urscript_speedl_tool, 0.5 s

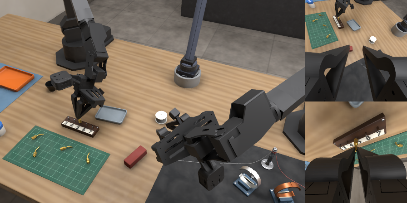R -233 599 562, -39 86 -32, 64 0 -77, 2. L 27 478 400, -44 61 66, 80 -6 60, 26. Camera 651, 0 69 72, 100 0 0

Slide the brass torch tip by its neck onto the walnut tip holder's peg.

speedl(in_tool([0.007, 0.001, 0.012, 0.00, 0.00, -0.01]), a=5) # right
rq_move(255) # right
speedl(in_tool([0.000, 0.000, 0.000, 0.00, 0.00, 0.00]), a=5) # left
rq_move(154) # left
